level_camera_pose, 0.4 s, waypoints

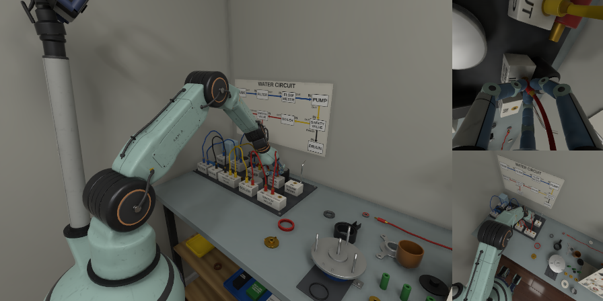R 209 521 985, 42 88 20, 79 -47 40, 7, tips 0 -10 144, 10 8 146, -11 7 145. Base. Camera 590, -2 38 93, 100 5 0
R552630496542588520579453540007t500500500i500500500m500500500 B500500500

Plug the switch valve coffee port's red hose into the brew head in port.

R552630496542589519579454540008t500514492i479486485m521488486
